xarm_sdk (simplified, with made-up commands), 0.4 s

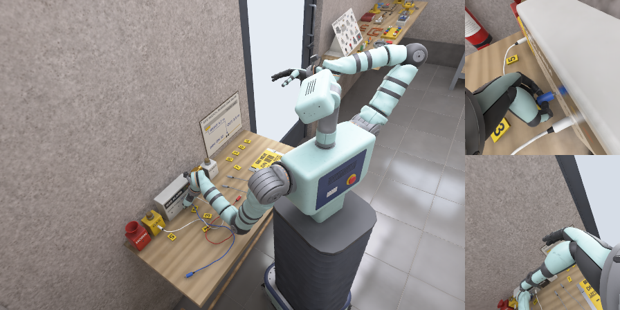R 307 -53 591, 23 95 -23, 95 -27 -16, 81, tips 13 -10 103, 18 89 104, 3 90 105. L 451 416 35, 48 -13 -87, 38 -86 35, 2, tips 14 -28 89, 15 -48 91, 5 -38 53. Base. Camera -518 622 1186, 66 -33 -67, -54 -83 -11
right.set_servo_cartesian([307.1, -53.1, 591.4, -144.5, -73.8, 39.8])
right.set_gripper_position(850)
right.move_thumb(12.6, -10.3, 103.3)
right.move_index(17.8, 89.0, 104.3)
right.move_middle(3.4, 89.6, 105.3)
left.set_servo_cartesian([451.1, 416.0, 34.8, 158.2, -21.3, 32.3])
left.set_gripper_position(23)
left.move_thumb(14.4, -28.2, 89.4)
left.move_index(15.4, -48.4, 91.2)
left.move_middle(5.5, -37.7, 53.4)
base.move(0.0, 0.0, 0.0)

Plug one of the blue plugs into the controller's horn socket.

right.set_servo_cartesian([306.2, -53.3, 591.5, -144.6, -73.8, 39.9])
left.set_servo_cartesian([461.7, 416.8, 36.4, 157.8, -23.3, 33.1])
left.set_gripper_position(0)
left.move_thumb(18.2, -46.4, 79.2)
left.move_index(19.7, -29.3, 78.3)
left.move_middle(5.5, -37.7, 52.4)
